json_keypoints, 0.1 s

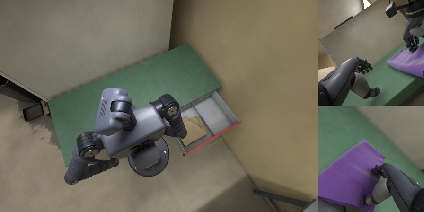R 250 -45 847, 1 0 -100, 100 6 1, 86, tips 15 -2 125, 21 97 126, 4 100 126, -12 96 122, -28 96 106. L 208 191 894, 70 -16 -70, -68 16 -72, 56, tips 15 -11 124, 21 -82 125, 4 -82 125, -13 -83 121, -28 -85 109. Base. Camera -177 -26 2183, 33 -19 -92, -47 -88 1
{"right": {"points": [248.2, -45.1, 967.0, 196.8, -48.0, 846.4, 302.3, -42.1, 847.7], "thumb": [14.8, -1.8, 124.9], "index": [21.0, 97.4, 125.8], "middle": [3.9, 100.3, 125.6], "ring": [-12.3, 95.9, 121.8], "little": [-27.7, 96.3, 106.5]}, "left": {"points": [123.7, 210.8, 977.0, 181.8, 197.4, 866.1, 233.4, 184.8, 920.9], "thumb": [14.9, -11.0, 124.3], "index": [21.0, -82.4, 125.2], "middle": [3.7, -82.4, 125.3], "ring": [-12.7, -83.0, 121.5], "little": [-27.8, -85.2, 109.0]}, "base": [0.0, 0.0, 0.000]}

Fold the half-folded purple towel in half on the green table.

{"right": {"points": [246.5, -45.1, 965.0, 220.2, -46.7, 844.7, 274.9, -43.6, 845.2], "thumb": [16.8, 37.2, 121.9], "index": [20.0, 76.4, 126.8], "middle": [3.9, 89.2, 125.6], "ring": [-12.3, 93.2, 121.8], "little": [-27.7, 94.6, 107.3]}, "left": {"points": [124.0, 210.6, 977.0, 182.0, 197.3, 866.0, 233.6, 184.7, 920.8], "thumb": [15.5, -11.0, 124.3], "index": [21.0, -82.6, 125.2], "middle": [3.7, -81.7, 125.3], "ring": [-12.6, -82.4, 121.5], "little": [-27.0, -84.8, 109.0]}, "base": [-0.1, 0.0, 0.000]}
